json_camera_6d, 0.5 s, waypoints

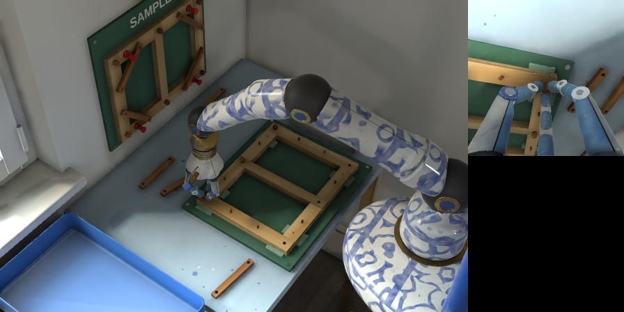R -72 93 1719, 0 69 73, -58 -60 56, 9, tips 0 -13 146, 11 6 146, -11 6 147. Base. Camera 1352, 0 -69 -72
{"arm": {"position": [-0.072, 0.093, 1.719], "rotation": [-0.816, 0.418, -0.399, -0.578, -0.595, 0.559], "gripper": 0.009, "thumb": [0.000, -0.013, 0.146], "index": [0.011, 0.006, 0.146], "middle": [-0.011, 0.006, 0.147]}, "base": [0.000, 0.000, 0.000]}

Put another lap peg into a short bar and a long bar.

{"arm": {"position": [-0.073, 0.100, 1.727], "rotation": [-0.816, 0.418, -0.399, -0.578, -0.595, 0.558], "gripper": 0.000, "thumb": [0.000, -0.004, 0.142], "index": [0.000, -0.001, 0.139], "middle": [0.001, -0.001, 0.141]}, "base": [0.000, 0.000, 0.000]}
